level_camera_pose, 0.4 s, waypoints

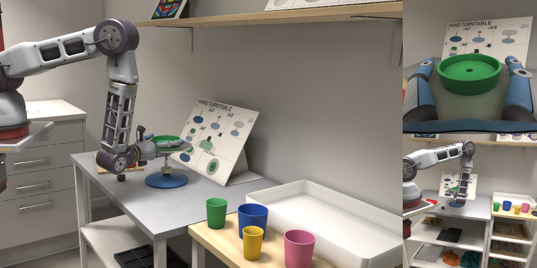R -128 374 1386, 60 0 80, 80 0 -60, 126, tips 18 -74 147, 18 74 147, -18 29 153, -18 -31 153. Base. Camera 523, 0 24 97, 100 -1 0
R468593596560500580580500440126t500500500i500500500m500500500r500500500 B500500500

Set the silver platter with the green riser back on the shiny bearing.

R468594597560500580580500440126m500485497r500516497
